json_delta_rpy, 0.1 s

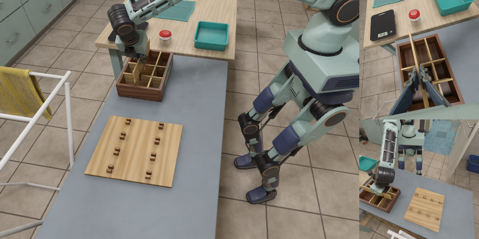R 658 -172 116, -16 -49 -86, -95 32 -1, 5. Base. Camera 663 674 720, -13 -64 -76, -98 17 2

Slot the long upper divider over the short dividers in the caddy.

{"arm": {"position": {"x": -0.7, "y": -1.3, "z": -1.3}, "rotation": {"roll": -0.1, "pitch": 0.5, "yaw": -0.5}, "grip": 0.00}}
